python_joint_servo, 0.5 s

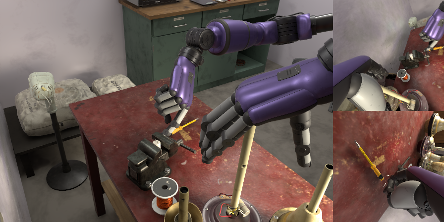R joints 74 11 -66 64 76 -54 -107, 1011 62 97, 79 21 -58, -50 76 -41, 0, tips 57 137 165, 50 192 213, 9 71 112, -17 66 103, -38 66 95. L joints 59 65 -28 129 66 -99 47, 645 458 310, 0 0 -100, -100 0 0, 168, tips 26 19 216, 37 -183 218, 7 -183 219, -22 -184 213, -49 -181 180. Torso joints 401. Camera 719 992 746, 20 -81 -55, -97 -25 1
right.servo_j([1.285, 0.187, -1.156, 1.117, 1.324, -0.942, -1.872])
right.gripper.move(0.000)
right.move_thumb(0.057, 0.137, 0.165)
right.move_index(0.050, 0.192, 0.213)
right.move_middle(0.009, 0.071, 0.112)
right.move_ring(-0.017, 0.066, 0.103)
right.move_little(-0.038, 0.066, 0.095)
left.servo_j([1.025, 1.130, -0.487, 2.260, 1.145, -1.721, 0.827])
left.gripper.move(0.168)
left.move_thumb(0.026, 0.019, 0.216)
left.move_index(0.037, -0.183, 0.218)
left.move_middle(0.007, -0.183, 0.219)
left.move_ring(-0.022, -0.184, 0.213)
left.move_little(-0.049, -0.181, 0.180)
torso.move(0.401)

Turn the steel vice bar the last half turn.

right.servo_j([1.262, 0.313, -1.188, 1.418, 1.248, -0.972, -1.661])
right.move_thumb(0.057, 0.136, 0.165)
right.move_little(-0.038, 0.065, 0.095)
left.servo_j([1.024, 1.132, -0.485, 2.261, 1.145, -1.719, 0.827])
